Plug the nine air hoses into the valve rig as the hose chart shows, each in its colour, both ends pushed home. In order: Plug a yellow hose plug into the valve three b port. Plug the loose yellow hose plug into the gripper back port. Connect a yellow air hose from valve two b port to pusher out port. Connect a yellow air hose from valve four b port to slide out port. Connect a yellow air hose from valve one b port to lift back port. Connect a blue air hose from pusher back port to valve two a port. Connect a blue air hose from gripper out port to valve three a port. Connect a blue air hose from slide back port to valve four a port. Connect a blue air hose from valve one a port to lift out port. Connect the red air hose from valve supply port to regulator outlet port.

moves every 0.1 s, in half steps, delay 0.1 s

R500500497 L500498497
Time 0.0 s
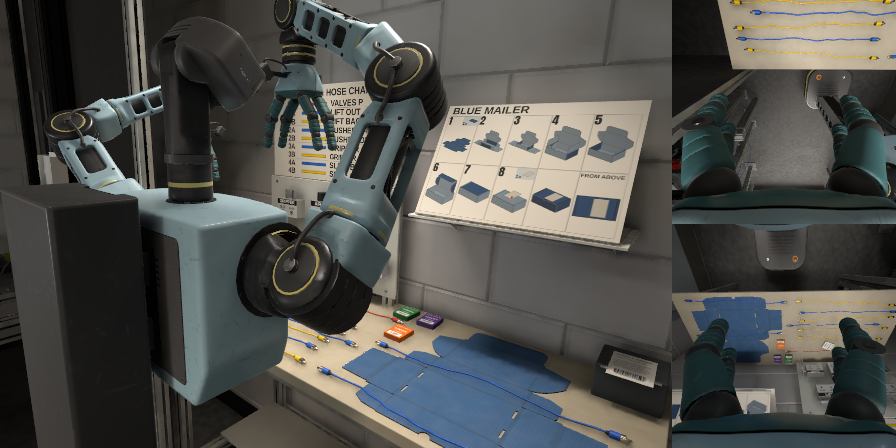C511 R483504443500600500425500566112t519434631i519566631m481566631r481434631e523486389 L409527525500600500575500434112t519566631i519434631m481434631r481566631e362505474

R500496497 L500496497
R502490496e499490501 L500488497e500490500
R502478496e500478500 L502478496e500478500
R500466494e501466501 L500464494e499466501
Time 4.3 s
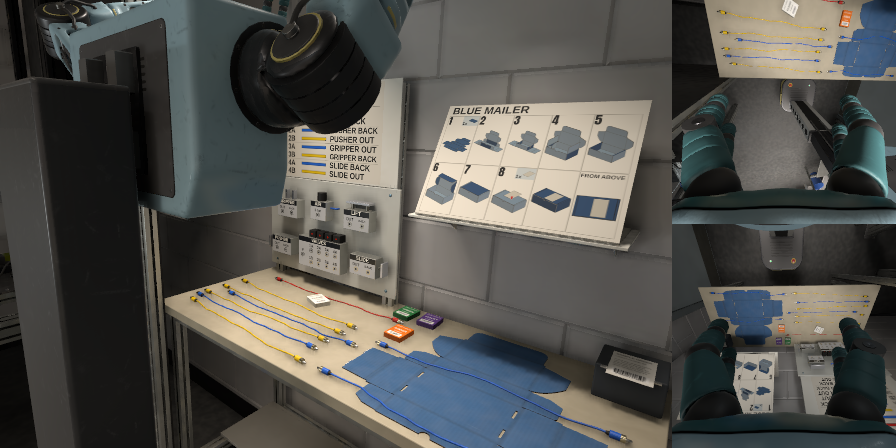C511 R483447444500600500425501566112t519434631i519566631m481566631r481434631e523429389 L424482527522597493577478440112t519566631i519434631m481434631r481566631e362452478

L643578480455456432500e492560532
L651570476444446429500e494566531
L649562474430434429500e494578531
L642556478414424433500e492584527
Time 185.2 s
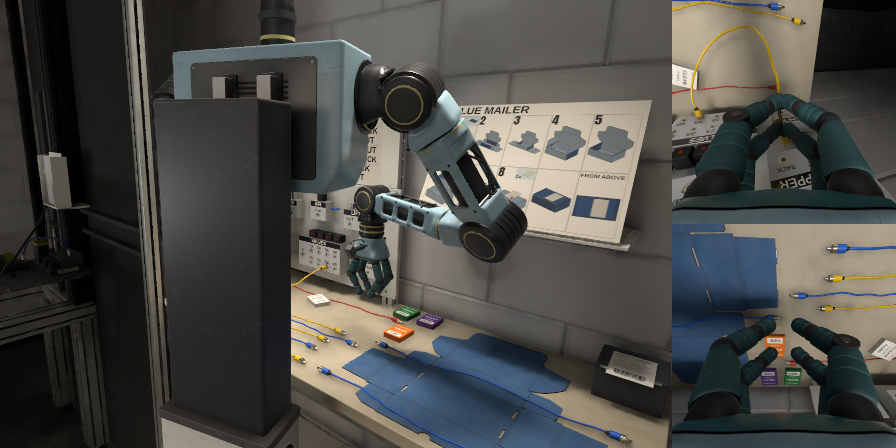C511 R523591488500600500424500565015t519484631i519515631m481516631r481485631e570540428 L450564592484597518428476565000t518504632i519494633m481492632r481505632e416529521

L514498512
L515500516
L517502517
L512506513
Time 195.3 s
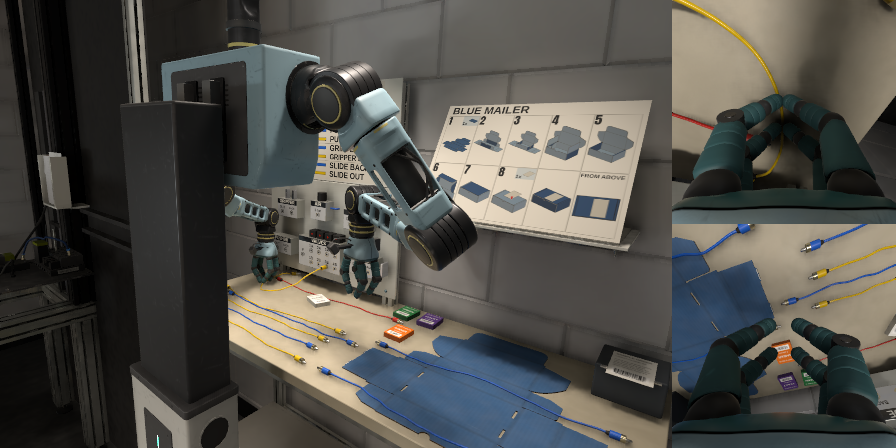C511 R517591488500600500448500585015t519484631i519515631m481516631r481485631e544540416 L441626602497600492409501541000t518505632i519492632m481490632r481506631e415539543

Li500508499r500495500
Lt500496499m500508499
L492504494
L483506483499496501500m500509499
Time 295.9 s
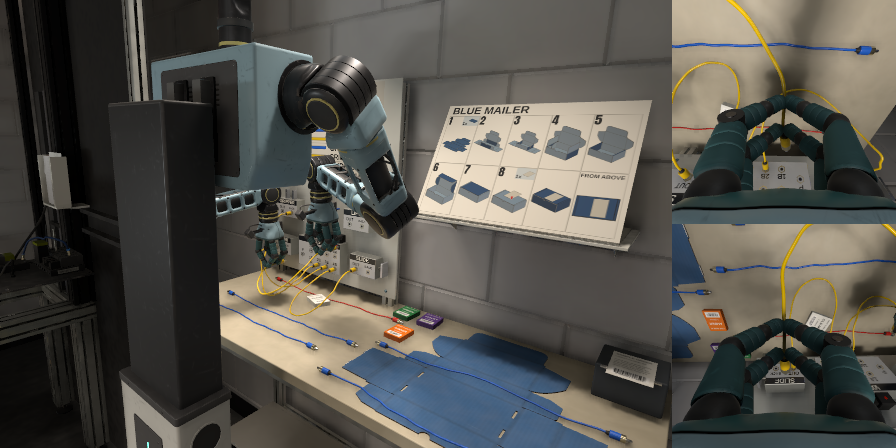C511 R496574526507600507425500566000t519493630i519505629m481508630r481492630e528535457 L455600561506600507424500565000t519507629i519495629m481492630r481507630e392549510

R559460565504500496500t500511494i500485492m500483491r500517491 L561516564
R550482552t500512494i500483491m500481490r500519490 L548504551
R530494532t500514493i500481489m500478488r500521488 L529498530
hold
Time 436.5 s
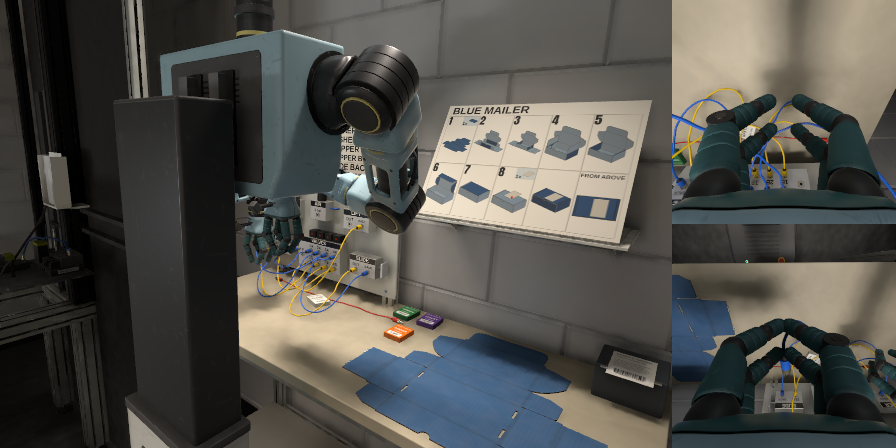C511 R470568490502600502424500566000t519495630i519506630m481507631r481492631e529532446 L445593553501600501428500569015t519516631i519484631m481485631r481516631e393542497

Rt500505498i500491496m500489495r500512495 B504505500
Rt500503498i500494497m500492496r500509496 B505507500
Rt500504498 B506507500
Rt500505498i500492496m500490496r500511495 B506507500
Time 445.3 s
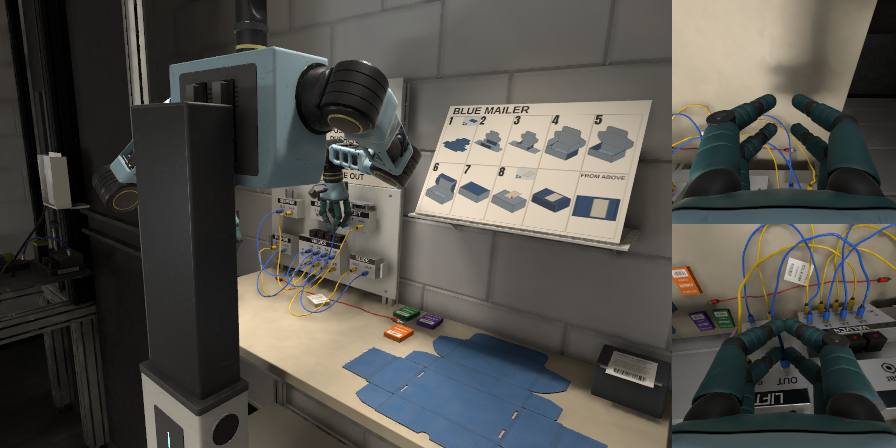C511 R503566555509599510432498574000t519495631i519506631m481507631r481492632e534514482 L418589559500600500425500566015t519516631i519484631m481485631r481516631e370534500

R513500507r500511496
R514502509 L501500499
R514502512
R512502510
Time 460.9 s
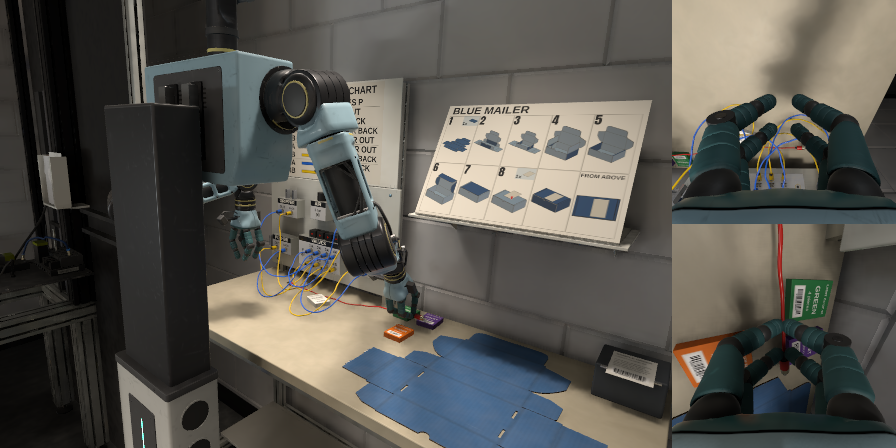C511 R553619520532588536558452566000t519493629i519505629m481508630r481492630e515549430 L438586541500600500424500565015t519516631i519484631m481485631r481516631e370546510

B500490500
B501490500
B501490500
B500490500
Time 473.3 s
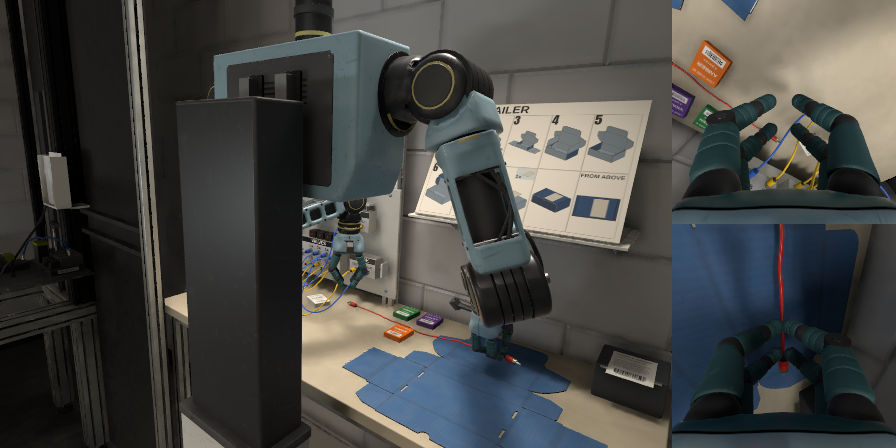C511 R594619465533590529568456559000t518493629i519505629m481508630r481491631e557549378 L513596514499600499400499494015t519516631i519484631m481485631r481516631e446553481

R528500421494514506500t500510495i500485492m500482491r500520490 L599530549501422499500
R534498429496510504500t500512494i500483490m500480489r500522488 L595528551501424499500
R537498440496506504500i500482490m500479488r500523487 L584524545504432499500
R532498453497504503500t500508497i500488494m500485493r500516492 L568520537504444499500
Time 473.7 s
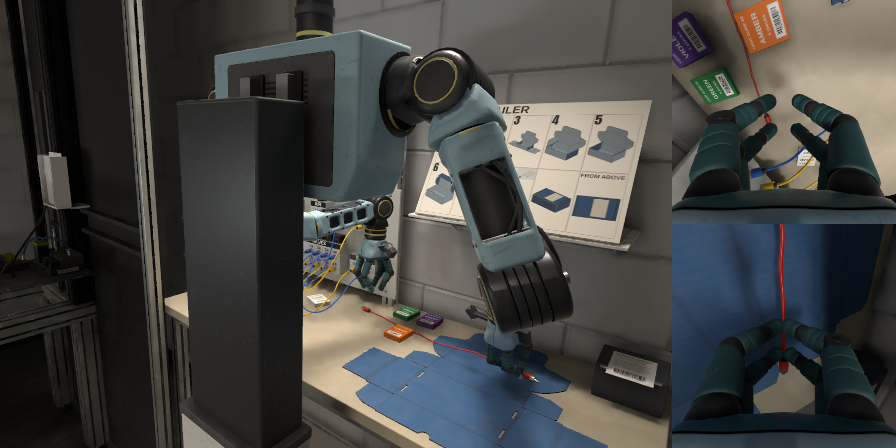C511 R598619451532592523575461554000t518494629i519505629m481507630r481491631e558545369 L531602523499600498414498448015t519516631i519484631m481485631r481516631e467551483

R521498469t500504499i500494498m500491497r500510496 L543512522503464497500e542478521
R507498485m500491496
Ri500493497r500511495
Rt500505498m500490496
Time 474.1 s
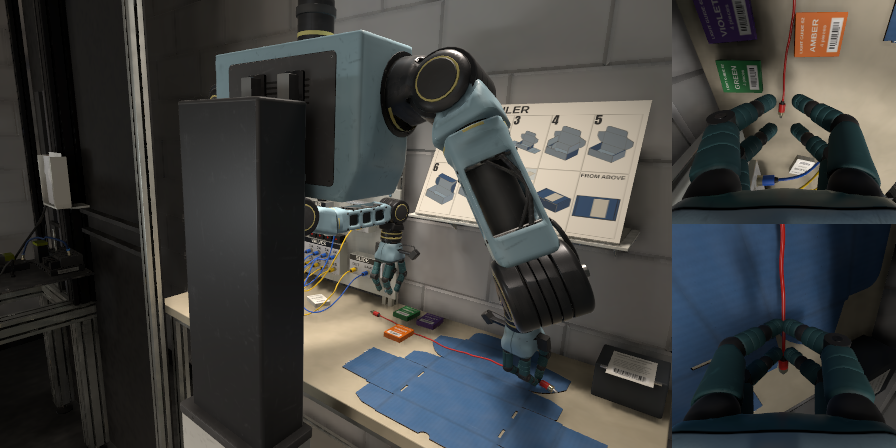C511 R603619444530593522576463553000t518493630i519506630m481507630r481491631e560542365 L540605528499600499430499428015t519516631i519484631m481485631r481516631e476546487

R497498500
hold
hold
hold
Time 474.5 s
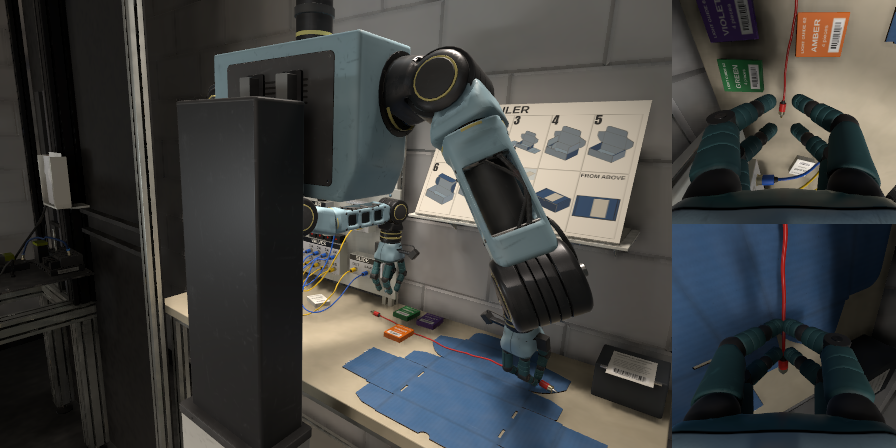C511 R603619444531593522576463553000t518493630i519506630m481507630r481491631e560542365 L540605528500600500431500428015t519516631i519484631m481485631r481516631e476546486

Rr500512495
hold
L497514500500502500500
L496550498500512500500
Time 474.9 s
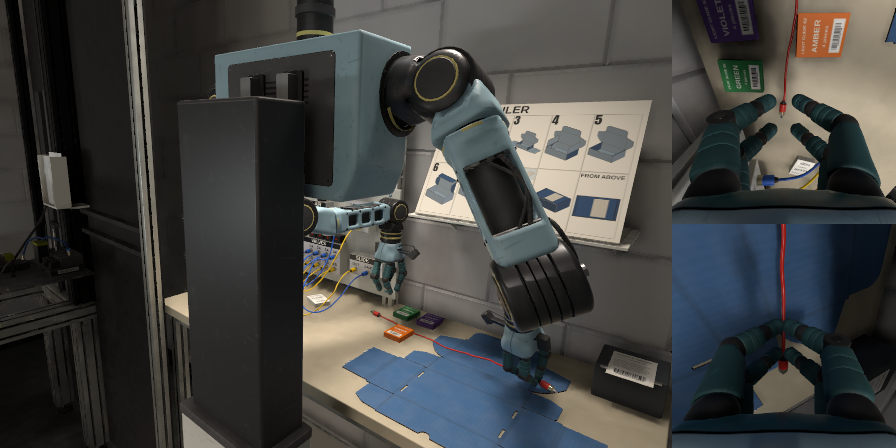C511 R603619444531593522576463553000t518493630i519506630m481507630r481491631e560542365 L540605528500600500431500428015t519516631i519484631m481485631r481516631e476546486

L497582497500518500500
L496596496501518499500
L494590497501514499500
L496572498
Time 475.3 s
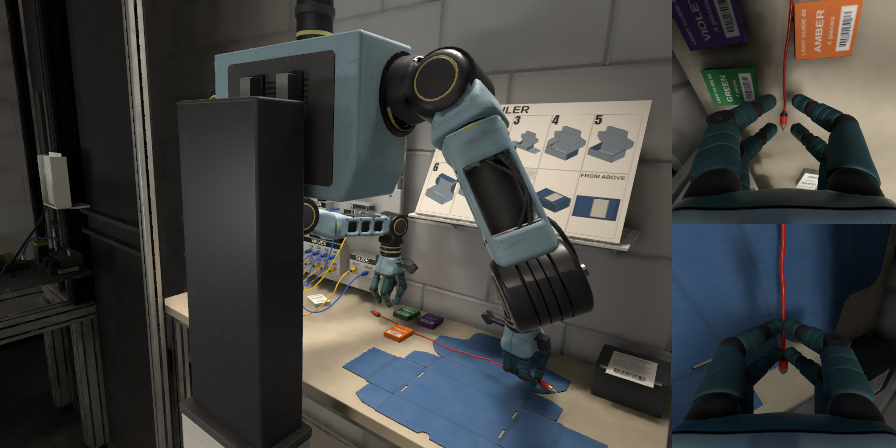C511 R603619444531593522576463553000t518493630i519506630m481507630r481491631e560542365 L540616527499600500425499434015t519516631i519484631m481485631r481516631e477546488

L497550500
L497526500
hold
L496502498
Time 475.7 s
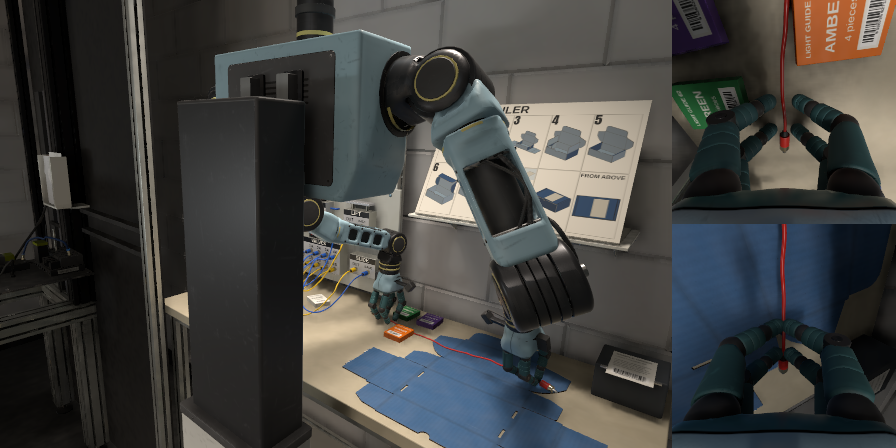C511 R603619444531593522576463553000t518493630i519506630m481507630r481491631e560542365 L540627527500600500423500437015t519516631i519485631m481485631r481516631e479544490

hold
Li500500501
Li500501500m500502500r500498500
L494506497t500493498i500511496m500511496r500489496
L496508496t500487495i500519491m500520491r500481491
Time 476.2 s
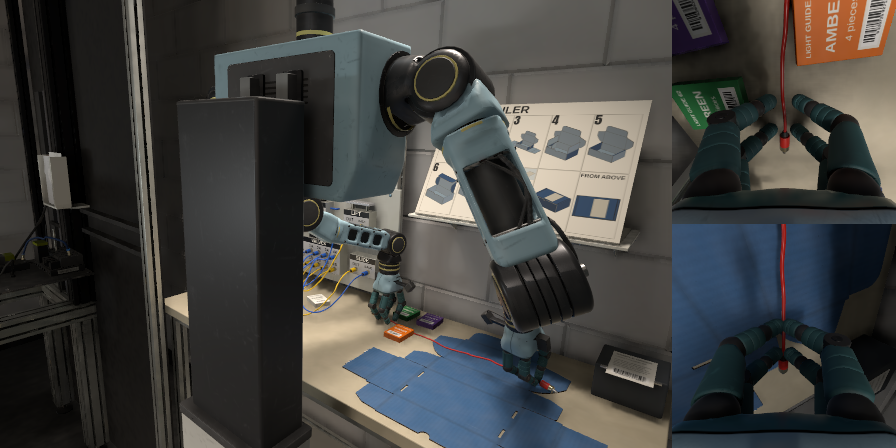C511 R603619444531593522576463553000t518493630i519506630m481507630r481491631e560542365 L540627527500600500423500437014t519515631i519485631m481486631r481515631e479544490

Lt500485493i500522489m500522489r500479489
Lt500489495i500516492r500483491
Lt500491496i500513493m500516492r500484492
Lt500490496i500514493
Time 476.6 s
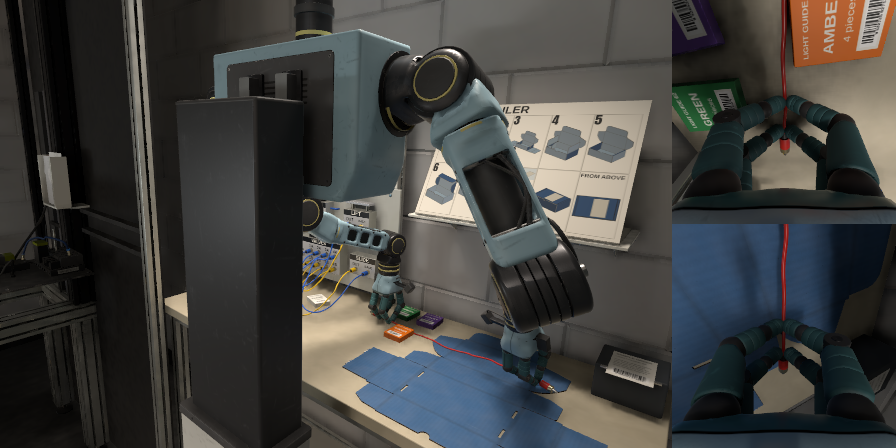C511 R603619444531593522576462553000t518493630i519506630m481507630r481491631e560542365 L540627527500600500423500437000t519509628i519494627m481493628r481508628e479544490

hold
Lm500516492r500483492
hold
Li500515493m500517491
L497504500
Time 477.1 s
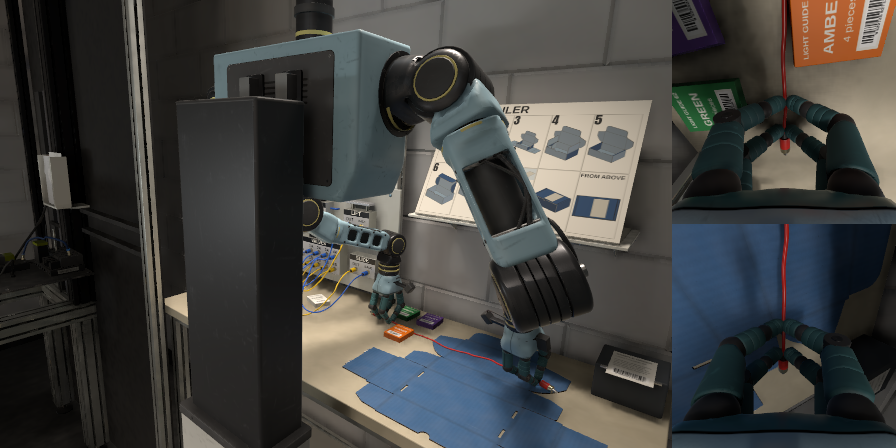C511 R603619444531593522576462553000t518493630i519506630m481507630r481491631e560542365 L540627527500600500423500437000t519509628i519494627m481493628r481508628e479544490

Lt500489496r500482491
L497502500
L497500500t500489495i500515492
L497498500t500488495m500518491
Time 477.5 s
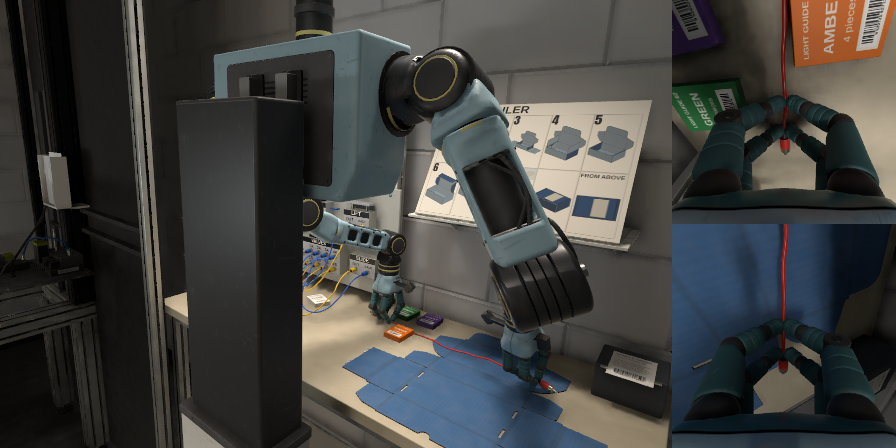C511 R603619444531593522576462553000t518493630i519506630m481507630r481491631e560542365 L540627527500600500423500437000t519509629i519494628m481493629r481508629e479544490

L497496500
Lt500490496i500514493m500516492r500484492
R492492497 L496488498t500494498i500508497m500510496r500490496
R482474492497498503500 L497470497t500497499i500504499m500506498r500493498
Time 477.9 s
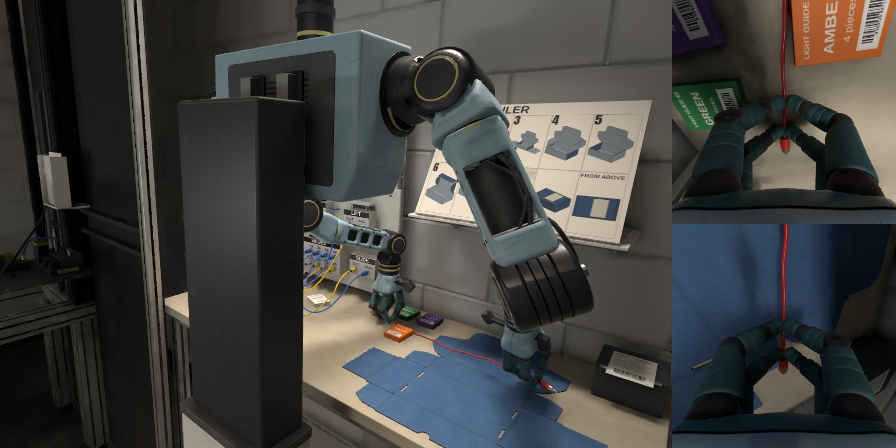C511 R603619444531593522576463553000t518493630i519506630m481507630r481491631e560542365 L540627527500600500423500437000t519509629i519494628m481493629r481508629e479544490

R468454484494496506500 L497446494t500496499
R453432473493492510500t500506497i500491496m500489495r500513494e515468458 L496420490i500506498m500508497r500492497
R436418456487484515500t500507497i500489495m500487494r500515493 L489404477500504500500t500493497i500509496m500511495r500489495
R422410436480470522500t500509496i500487493m500484492r500518491 L474396453500508500500t500491496i500512494m500514493r500486493
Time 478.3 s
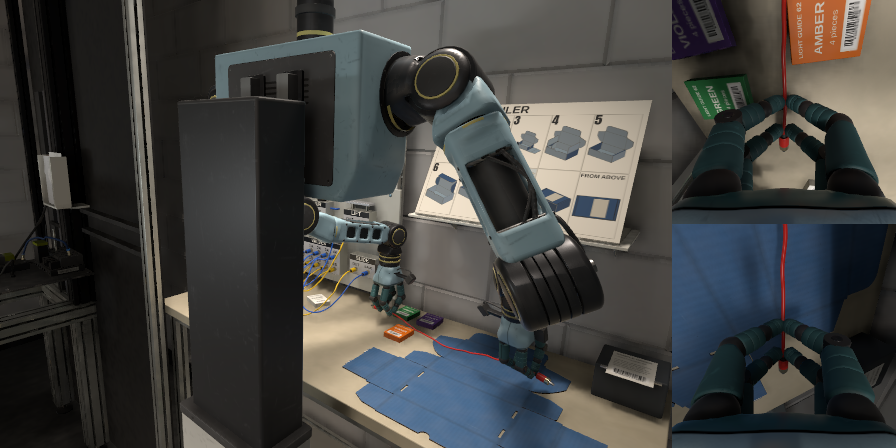C511 R598613442528594520576466555000t518493630i519506630m481507630r481491631e561540361 L540619526500600500423501437000t519509630i519493629m481492630r481508630e476546487

R412412421474456528500t500510495i500485492m500482491r500520490 L458400424500514503500t500490495i500514493m500516492r500484492
R406422421470442529500t500512494i500483490m500480489r500522488 L442412401500522503500t500488495i500516492m500518491r500482491
R401434442468432525500t500513493i500481489m500478487r500524486 L427426388499530501500t500487494i500518490m500520489r500480489
R394442487473428518500 L411438389499540501500
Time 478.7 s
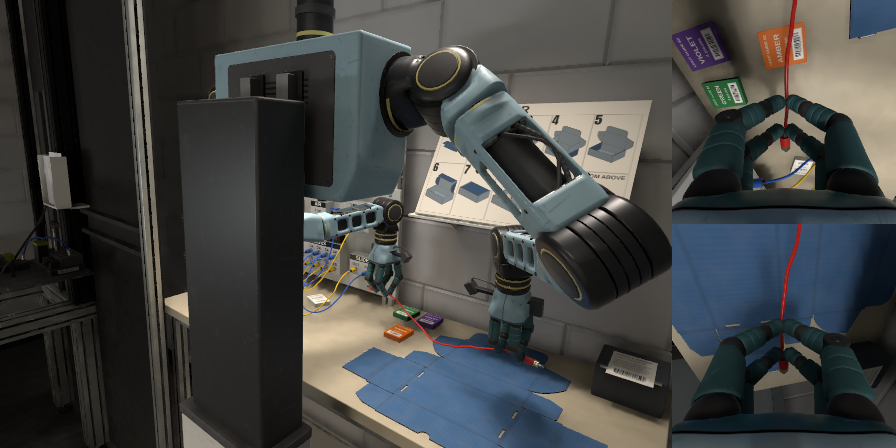C511 R584597429510599511564484575000t518494630i519505629m481507630r481491631e568526349 L534601515501600501418501443000t519509630i519494629m481493630r481508630e466551478

R389448534480430511500i500481489 L398444415500550503500r500479489
R388454573489434505500 L385448474503560500500
R389462598494438503500 L378450531504568499500
R388468609499440501500t500511494i500483490m500480489r500522488 L372456572506572497500
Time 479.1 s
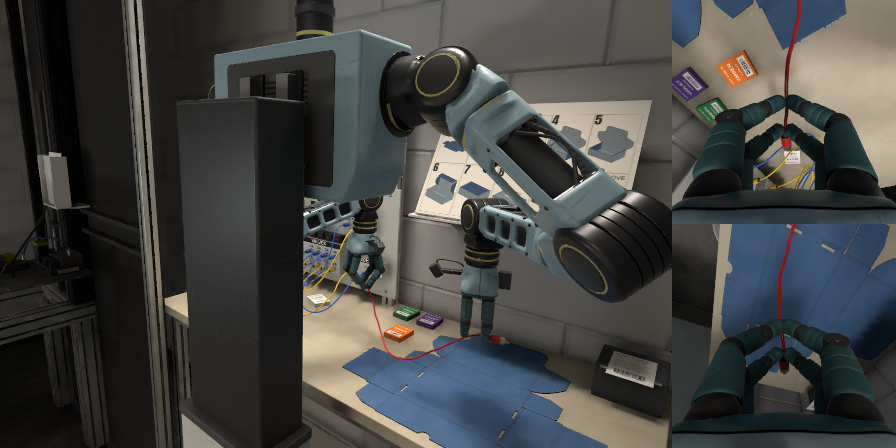C511 R565588431501600501527499596000t518494629i519505629m481506630r481491631e573529356 L518590500502600503405503468000t519508630i519494629m481493630r481508630e448554471

R391476612499442501500t500507497i500488494m500486493r500516492 L369468586506572497500
R393482608500444503500t500503499i500495498m500492497r500510496 L366480586507572496500
R400488601501446501500t500502499i500496498m500494497r500508496 L372488577506568494500i500517491m500519490r500481490
R411492587501452501500t500503499r500509496 L384494563506560494500t500492497i500511495m500513494r500487494e379432515
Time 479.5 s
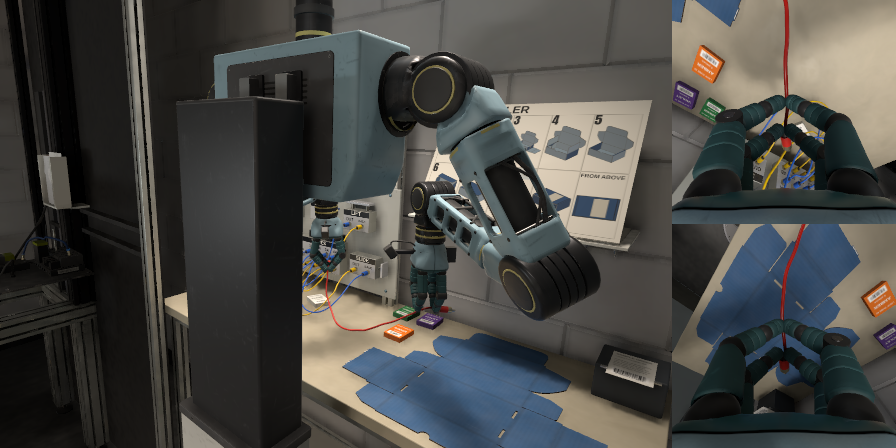C511 R546584451501600499492501600000t518494630i519505629m481507630r481491631e568545380 L495584514507600505401506511000t519508630i519494628m481493630r481507630e424549480

R432494565501462501500i500495498m500493497 L410496547504546496500t500496498i500505498m500507497r500493497e412442503
R461496537501478501500 L446498527503528497500t500497499i500503499m500505498r500495498e452466499
Li500504499r500494498e482486501
Lt500496498i500505498m500507497r500493497
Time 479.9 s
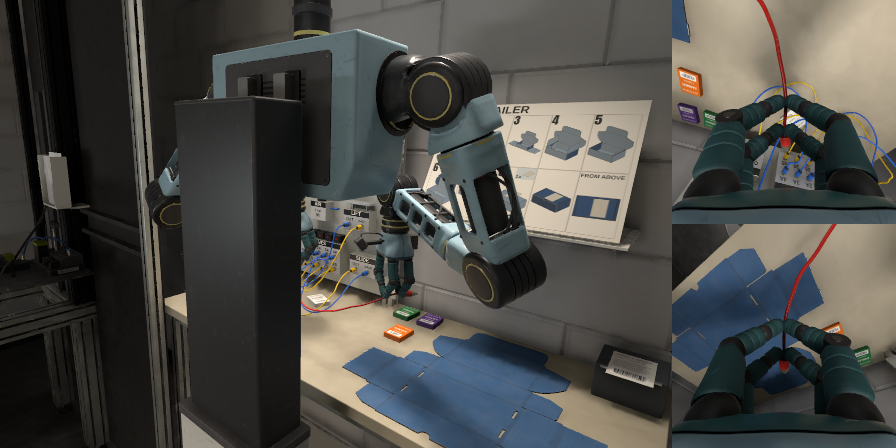C511 R532583464501600499467501594000t518493630i519506630m481507630r481491631e564549398 L478583523512599504409510541000t519509630i519494629m481493630r481508630e406539482

Lt500495498i500507497m500508496r500491496
Lm500509496
hold
hold
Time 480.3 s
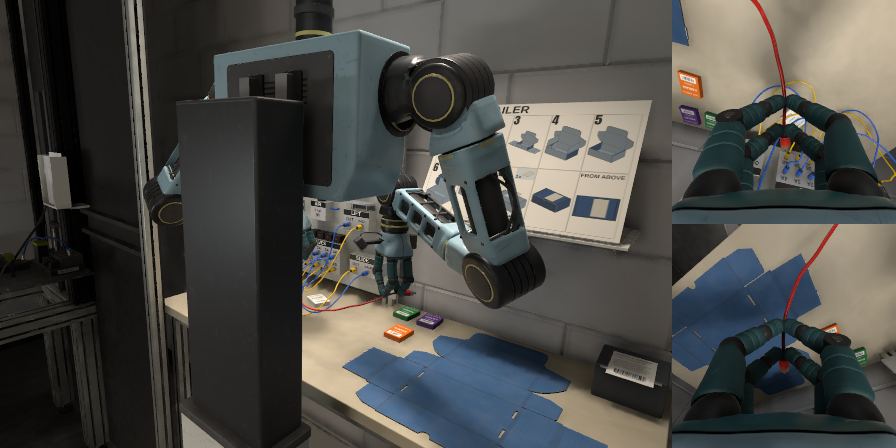C511 R533583464500600500467500594000t518493630i519506630m481507630r481491631e563549398 L478583524512599504410509543000t519509630i519494629m481493630r481508630e406538482

L500500497
R500500497
hold
hold
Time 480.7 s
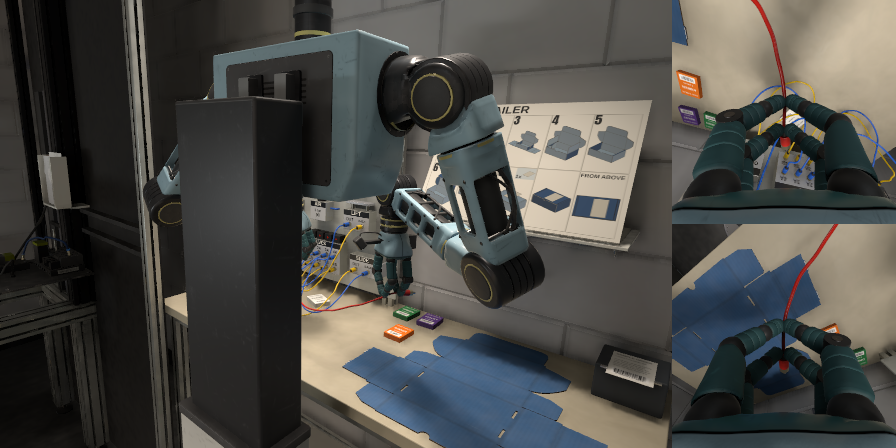C511 R532583464500600500467500594000t518493630i519506630m481507630r481491631e563549398 L477583524512599504410509542000t519509630i519494629m481493630r481508630e406538482

hold
hold
B498506500
B493517500
B488530499
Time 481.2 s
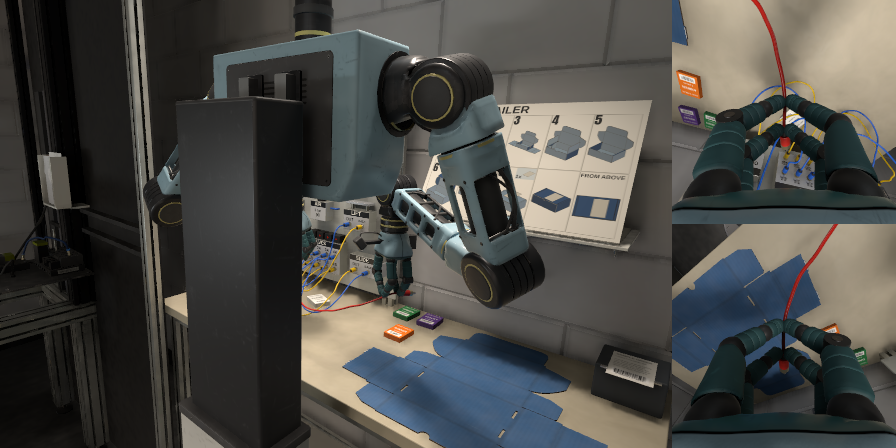C511 R532583464500600500467500594000t518493630i519506630m481507630r481491631e563549398 L477583524512599505410509542000t519509630i519494629m481493630r481508630e405538483

B484541499
B482549500
B481552500
B482549499
